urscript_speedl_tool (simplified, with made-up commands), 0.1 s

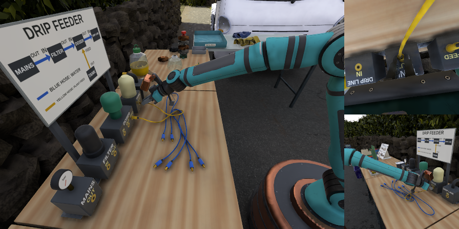R -169 476 688, -81 58 9, -12 0 -99, 13. Camera 1308, -2 64 77, 100 4 0

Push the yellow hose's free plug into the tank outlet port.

speedl(in_tool([-0.011, 0.004, 0.005, 0.01, -0.05, 0.01]), a=5)
rq_move(255)
